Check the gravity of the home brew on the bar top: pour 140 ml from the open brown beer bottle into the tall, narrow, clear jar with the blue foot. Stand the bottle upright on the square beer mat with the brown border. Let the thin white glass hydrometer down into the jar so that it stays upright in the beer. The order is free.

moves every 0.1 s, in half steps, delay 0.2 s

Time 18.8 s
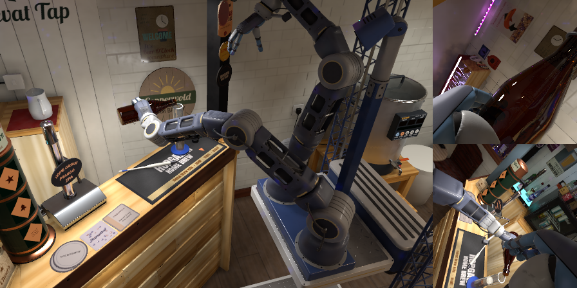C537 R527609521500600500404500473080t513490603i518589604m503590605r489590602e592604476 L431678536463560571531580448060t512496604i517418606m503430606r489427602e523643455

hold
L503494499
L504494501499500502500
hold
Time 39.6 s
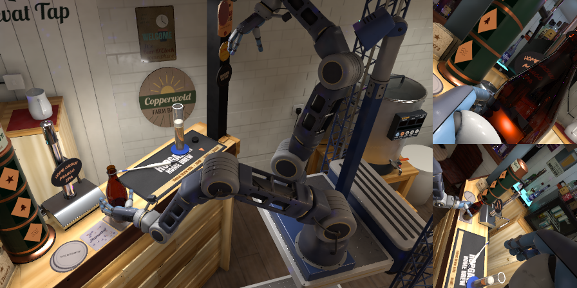C537 R527608521500600500404500473080t513490603i518589604m503590605r489590602e592604476 L418716457456498590590500544081t513511603i518411604m503410605r489410602e506653416

hold
hold
hold
hold
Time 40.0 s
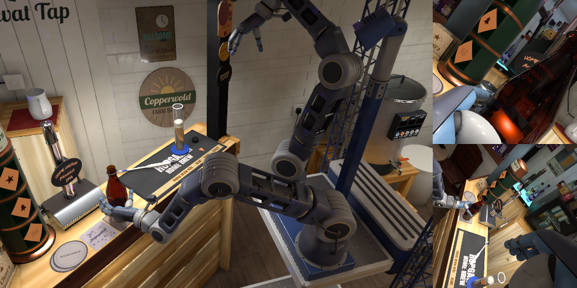C537 R527608521500600500404500473080t513490603i518589604m503590605r489590602e592604476 L418716457456498590590500544081t513511603i518411604m503410605r489410602e506653416

hold
hold
hold
hold
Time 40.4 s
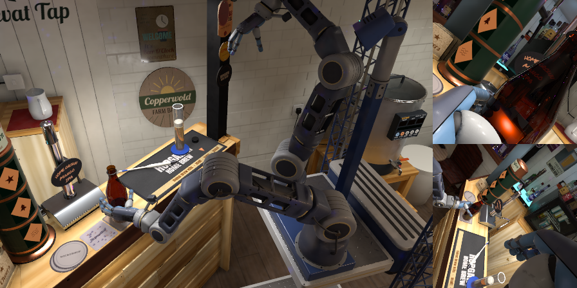C537 R527608521500600500404500473080t513490603i518589604m503590605r489590602e592604476 L418716457456498590590500544081t513511603i518411604m503410605r489410602e506653416

hold
hold
hold
hold
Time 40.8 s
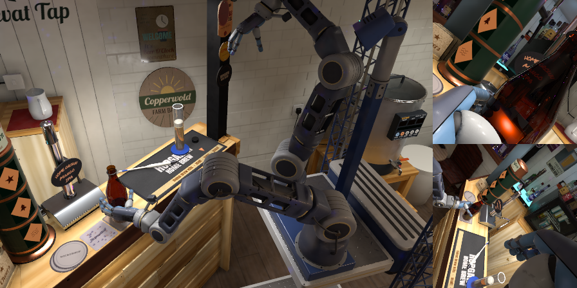C537 R527608521500600500404500473080t513490603i518589604m503590605r489590602e592604476 L418716457456498590590500544081t513511603i518411604m503410605r489410602e506653416

hold
hold
hold
hold
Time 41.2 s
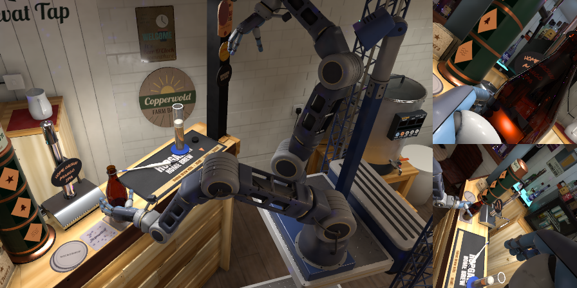C537 R527608521500600500404500473080t513490603i518589604m503590605r489590602e592604476 L418716457456498590590500544081t513511603i518411604m503410605r489410602e506653416

hold
hold
hold
hold
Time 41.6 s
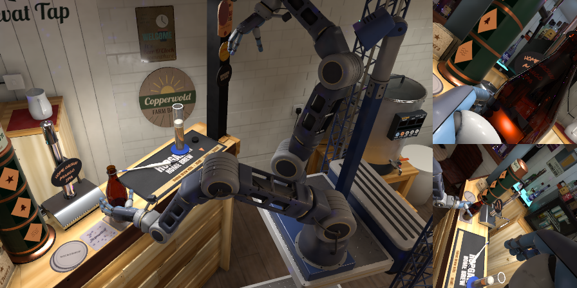C537 R527609521500600500404500473080t513490603i518589604m503590605r489590602e592604476 L418716457456498590590500544081t513511603i518411604m503410605r489410602e506653416

hold
hold
hold
hold
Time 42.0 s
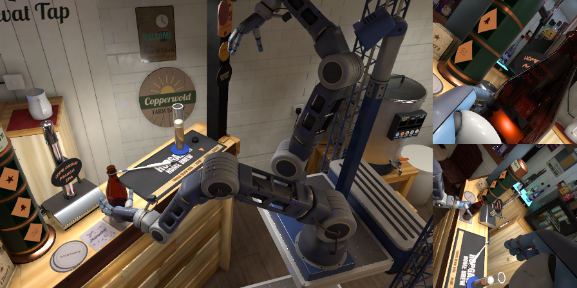C537 R527608521500600500404500473080t513490603i518589604m503590605r489590602e592604476 L418716457456498590590500544081t513511603i518411604m503410605r489410602e506653416

hold
hold
hold
hold
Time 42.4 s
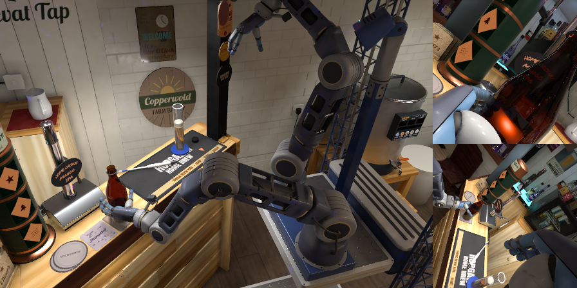C537 R527608521500600500404500473080t513490603i518589604m503590605r489590602e592604476 L418716457456498590590500544081t513511603i518411604m503410605r489410602e506653416

hold
hold
hold
hold
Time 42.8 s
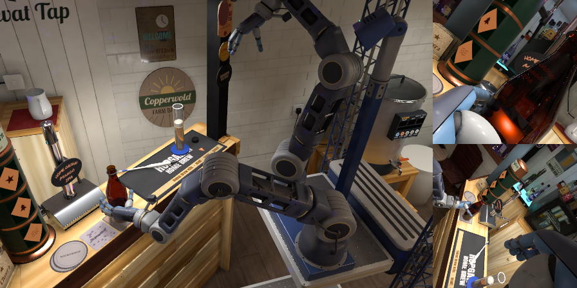C537 R527608521500600500404500473080t513490603i518589604m503590605r489590602e592604476 L418716457456498590590500544081t513511603i518411604m503410605r489410602e506653416

hold
hold
hold
hold
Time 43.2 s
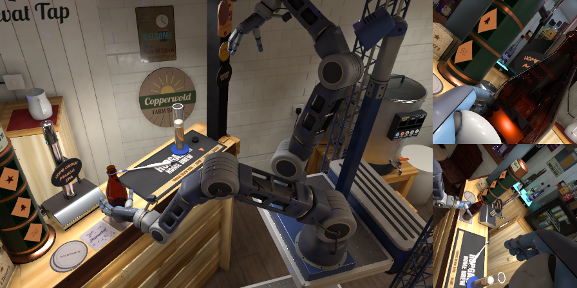C537 R527608521500600500404500473080t513490603i518589604m503590605r489590602e592604476 L418716457456498590590500544081t513511603i518411604m503410605r489410602e506653416

hold
hold
hold
hold
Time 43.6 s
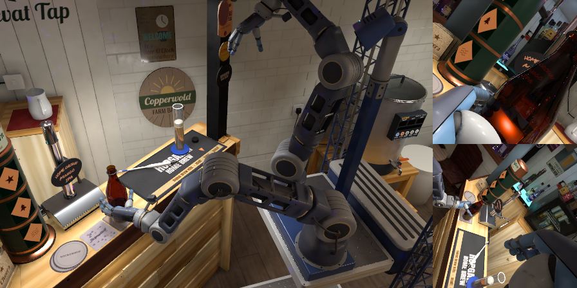C537 R527608521500600500404500473080t513490603i518589604m503590605r489590602e592604476 L418716457456498590590500544081t513511603i518411604m503410605r489410602e506653416

hold
hold
hold
hold
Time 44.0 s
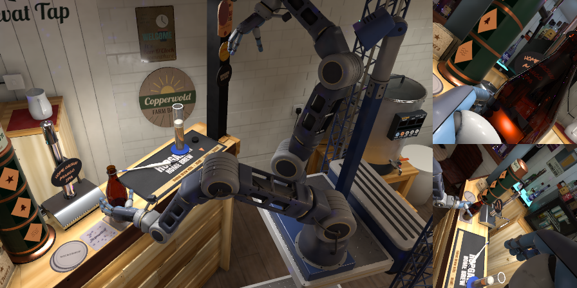C537 R527608521500600500404500473080t513490603i518589604m503590605r489590602e592604476 L418716457456498590590500544081t513511603i518411604m503410605r489410602e506653416

hold
hold
hold
hold
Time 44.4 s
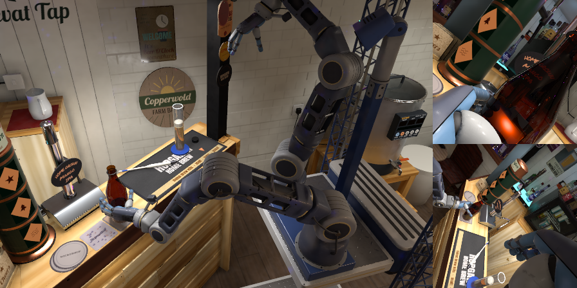C537 R527608521500600500404500473080t513490603i518589604m503590605r489590602e592604476 L418716457456498590590500544081t513511603i518411604m503410605r489410602e506653416

hold
hold
hold
hold
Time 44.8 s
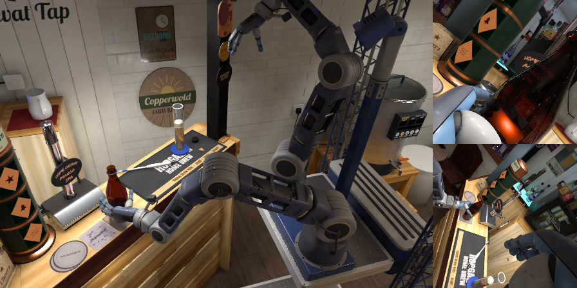C537 R527608521500600500404500473080t513490603i518589604m503590605r489590602e592604476 L418716457456498590590500544081t513511603i518411604m503410605r489410602e506653416

hold
hold
hold
hold
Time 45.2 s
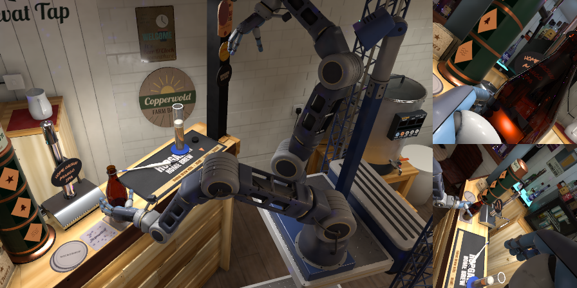C537 R527608521500600500404500473080t513490603i518589604m503590605r489590602e592604476 L418716457456498590590500544081t513511603i518411604m503410605r489410602e506653416

hold
hold
hold
hold
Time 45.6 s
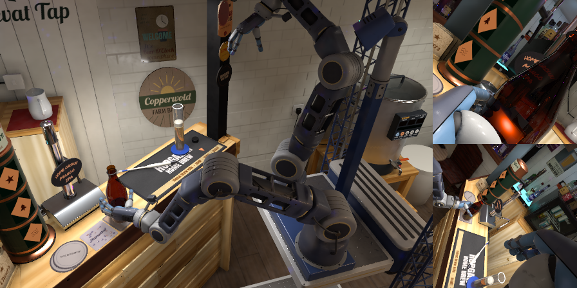C537 R527608521500600500404500473080t513490603i518589604m503590605r489590602e592604476 L418716457456498590590500544081t513511603i518411604m503410605r489410602e506653416

hold
hold
hold
hold
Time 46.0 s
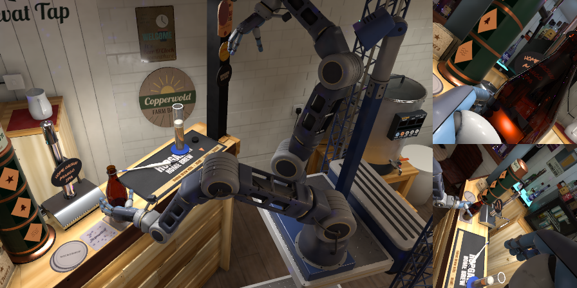C537 R527608521500600500404500473080t513490603i518589604m503590605r489590602e592604476 L418716457456498590590500544081t513511603i518411604m503410605r489410602e506653416

hold
hold
hold
hold
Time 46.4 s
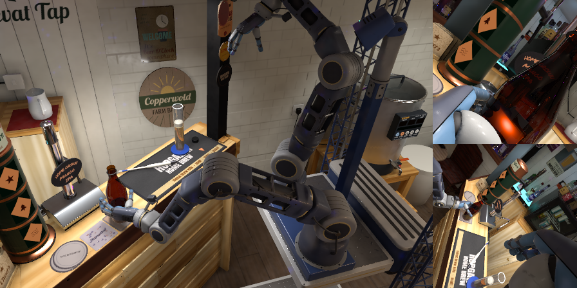C537 R527608521500600500404500473080t513490603i518589604m503590605r489590602e592604476 L418716457456498590590500544081t513511603i518411604m503410605r489410602e506653416

hold
hold
hold
Ri499500500m500493500r500498500
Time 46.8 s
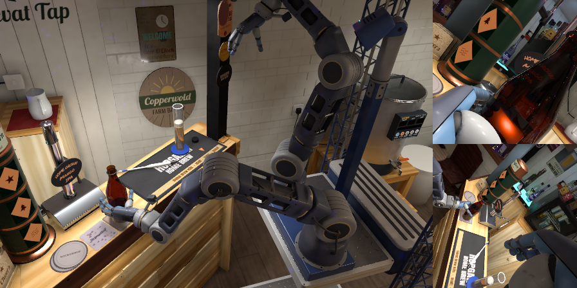C537 R527609521500600500404500473080t513490603i518589604m503590605r489590602e592604476 L418716457456498590590500544081t513511603i518411604m503410605r489410602e506653416

Ri497500500m500474495r500479500
Ri496500500m501455478r501454487
Ri496500500m502457461r502450465
Rm501475464r502467455
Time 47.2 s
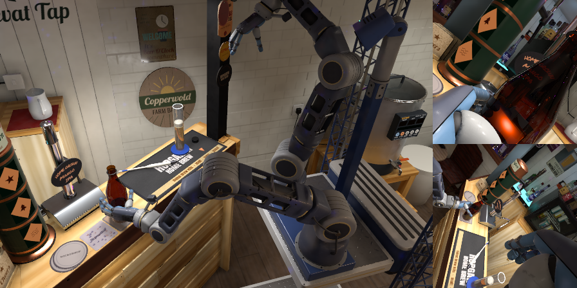C537 R527609521500600500404500473078t513490603i516589604m503572603r489577603e592604476 L418716457456498590590500544081t513511603i518411604m503410605r489410602e506653416

Rr501490469
Rm501498492r501499486
Rr500500495
Rm500500499
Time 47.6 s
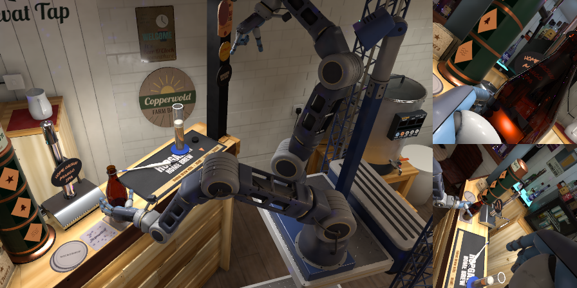C537 R527608521500600500404500473061t513490603i513589604m505537564r491534559e592604476 L418716457456498590590500544081t513511603i518411604m503410605r489410602e506653416

Rt500506501i500493500
R500502500499500502500t500510499i500485494 L505498496
R493506500497502505500t500512495i500485489 L507498490
R483512500492506509500t500513489i500488488 L514496476
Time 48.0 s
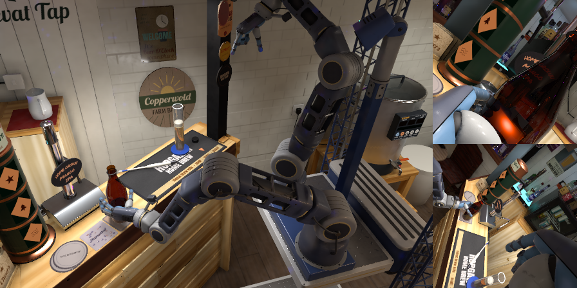C537 R527609521500600500404500473055t513493604i513584604m505537562r491534555e592604476 L418716457456498590590500544081t513511603i518411604m503410605r489410602e506653416

R471520500487512513500t500511488i501490493 L523496462
R460530499482516517500t500511491i501490497 L531496446500502500500
R450536500478518519500t501510496i501491499 L536492435500504500500
R443538498476520518500t501509498 L544486431500510500500
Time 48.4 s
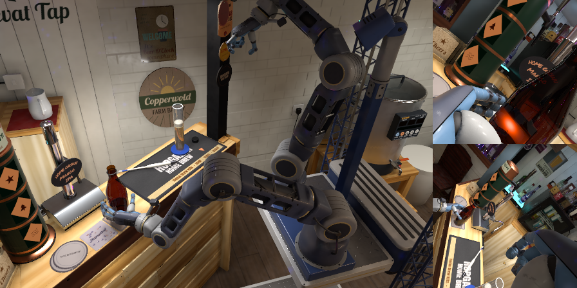C537 R522612520493599493403491479030t513509593i513566592m505537562r491534555e593605475 L422716450456498590590500544081t513511603i518411604m503410605r489410602e507651413

R441540499477522516500t501504500i501496500 L553480432500516500500
R439542498476524515500t500501500 L563476431500522500500
R436544498475524512500i500498500 L567470432500526500500
R433546499477526509500t500503500 L570468431500530500500
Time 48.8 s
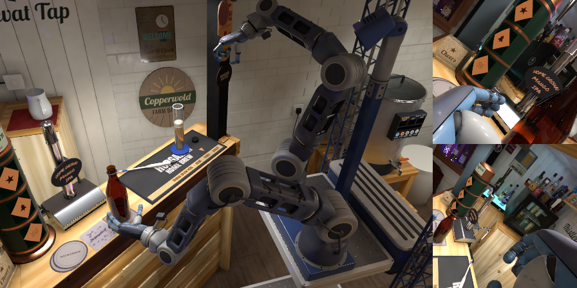C537 R508621520479595478403477497017t514518591i514558592m505537562r491534555e594605474 L432713436464498593593500536081t513511603i518411604m503410605r489410602e511647404

R429548498477526506500t500502500 L570466431499530502500
R425552498479526503500t500504499i500496499m500500499 L570466431499530502500
R420556497479526498500t500502500i500501500m500499500 L572466433500532500500
R418558496482526495500t500503499i500497499m500500499 L572466433498532499500
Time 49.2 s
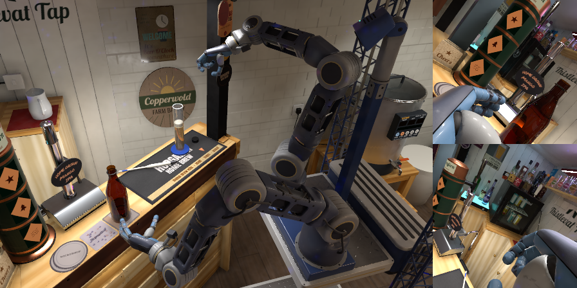C537 R493631519468589466406474520014t514520591i514557592m505537562r491534555e591604475 L447706422484498599599500516081t513511603i518411604m503410605r489410602e517641394

R418558496484526494500t501501500i500502500m500500501 L572468433497530501500e523490470
R418560496488526492500 L571468434499530502500e519494472
R420562494492524490500t500499500 L566468438500530500500
R420564494496522488500 L556472449500526500500
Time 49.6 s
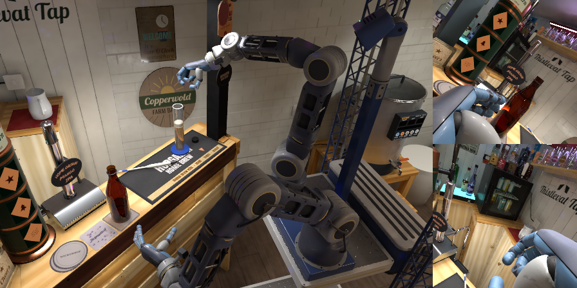C537 R475644518465585462410481540011t514522590i514556591m505536562r491534555e581602479 L463700407506500600600500494081t513511603i518411604m503410605r489410602e523637386

R421566495499522487500 L544478460499520502500
R424568495501522488500 L529486474499512502500
R424568495503522488500 L516492487500506500500e507500486
R426570496503522488500 Le505502489
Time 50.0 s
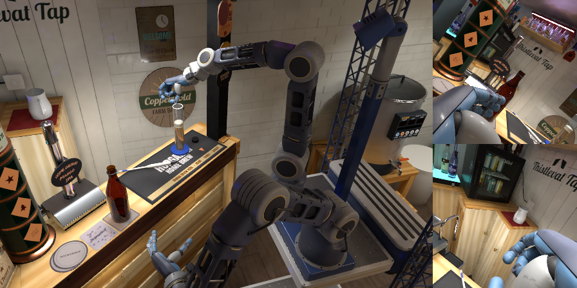C537 R457658517467588465417491555013t514522590i514557591m505537563r491534555e567601484 L474695397523500597597500477081t513511603i518411604m503410605r489410602e527636380

R427574494505524489500
R430576494505526489500
R431576492507526490500
R434578494507526490500
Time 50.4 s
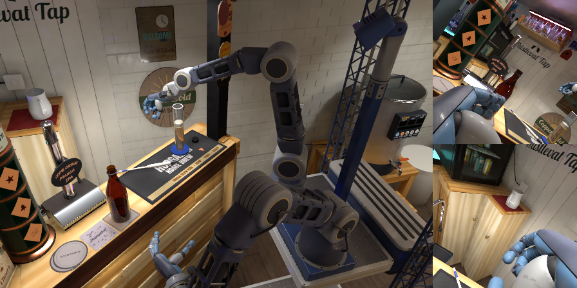C537 R441674515470591473427496568013t514522590i514557591m505537563r491534555e550604488 L475694396524500597597500476081t513511603i518411604m503410605r489410602e528636379

R436580495506528492500
R437582496506530492500
R440582496504530493500
R440584496504532493500
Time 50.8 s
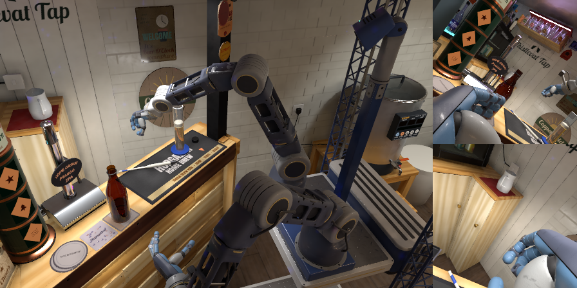C537 R426692514473595482441498581013t514522590i514557591m505537563r491534555e528612480 L475694396524500597597500476081t513511603i518411604m503410605r489410602e528636379

R442586497502532494500
R449586497501528496500
R460584499499524497500
R472578495500518500500
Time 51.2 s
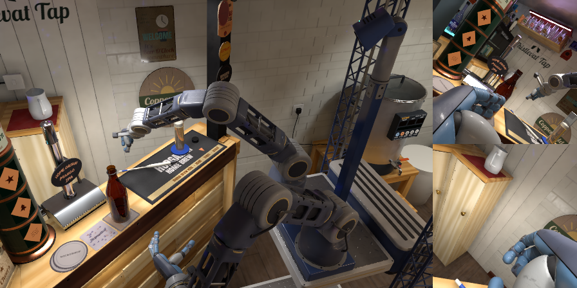C537 R413710514475596490461499592013t514522590i514557591m505537563r491534555e507628468 L475695396524500597597500476081t513511603i518411604m503410605r489410602e528636379

R484568499500510500500
R496556499500504500500
R501542503
R503526499
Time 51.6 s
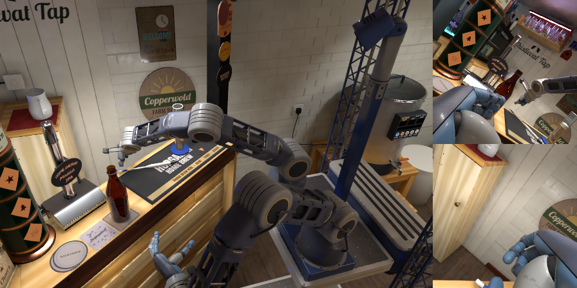C537 R407726513475597493471500596013t514522590i514557591m505537563r491534555e496643464 L475694396524500597597500476081t513511603i518411604m503410605r489410602e528636379

R503512502
hold
R502498501
hold
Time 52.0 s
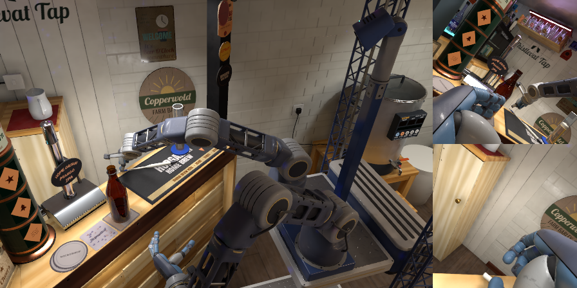C537 R407732514475597493472500596013t514522590i514557591m505537563r491534555e493647463 L475694396524500597597500476081t513511603i518411604m503410605r489410602e528636379

hold
hold
hold
R504496501
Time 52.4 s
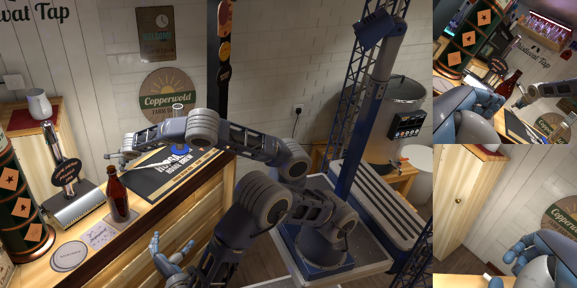C537 R407732513475597493472500596013t514522590i514557591m505537563r491534555e493647463 L475694396524500597597500476081t513511603i518411604m503410605r489410602e528636379

hold
hold
hold
hold
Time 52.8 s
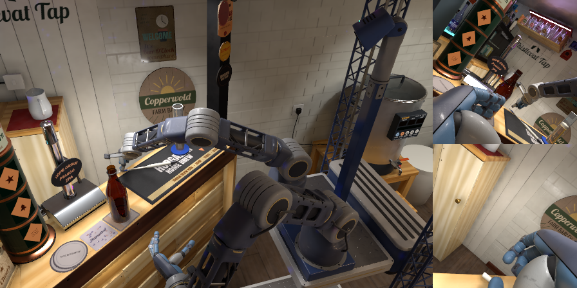C537 R407731513475597493471500596013t514522590i514557591m505537563r491534555e494647463 L475694396524500597597500476081t513511603i518411604m503410605r489410602e528636379

hold
hold
hold
hold
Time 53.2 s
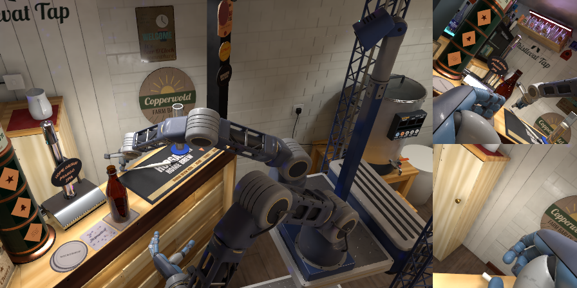C537 R407731513475597493471500596013t514522590i514557591m505537563r491534555e494647463 L475694396524500597597500476081t513511603i518411604m503410605r489410602e528636379

hold
hold
hold
hold
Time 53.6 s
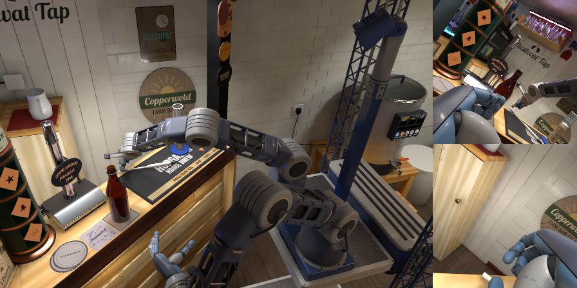C537 R407731513475597493471500596013t514522590i514557591m505537563r491534555e494647463 L475694396524500597597500476081t513511603i518411604m503410605r489410602e528636379

hold
hold
hold
hold
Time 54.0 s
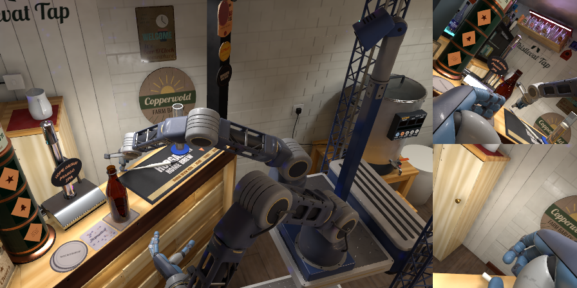C537 R407731513475597493471500596013t514522590i514557591m505537563r491534555e494647463 L475694396524500597597500476081t513511603i518411604m503410605r489410602e528636379

hold
hold
hold
hold
